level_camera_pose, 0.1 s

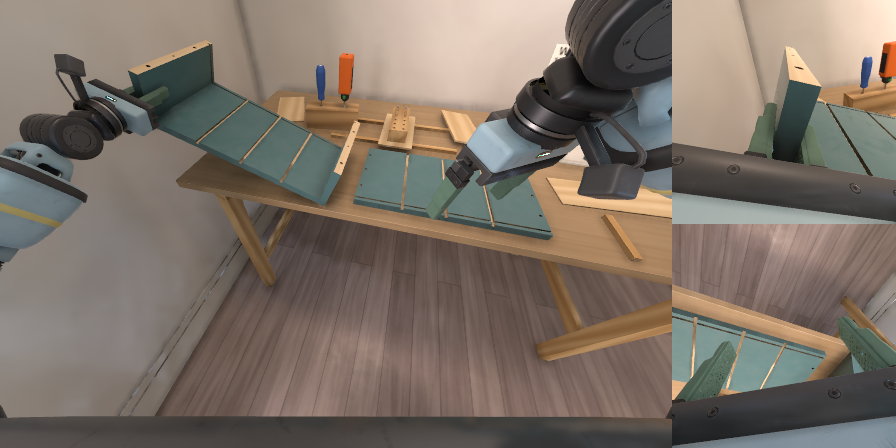R 197 230 240, -6 98 16, -94 0 -35, 110. L -402 192 553, 24 -1 97, 90 38 -22, 18. Base. Head 0 50. Camera 421, 0 77 64, 100 0 0
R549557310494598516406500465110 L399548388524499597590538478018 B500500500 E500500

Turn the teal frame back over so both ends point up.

L398561388525501597593526476000
